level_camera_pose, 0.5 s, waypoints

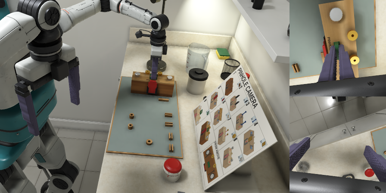R -187 458 510, 0 100 0, 50 0 86, 128. L 95 683 1064, 0 100 0, 7 0 100, 7. Base. Camera 789, 5 60 80, 100 -8 0
R453614378500600500550500586128 L524671516500600500507500600007 B500500500

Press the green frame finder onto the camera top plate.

L524670516500600500507500600000
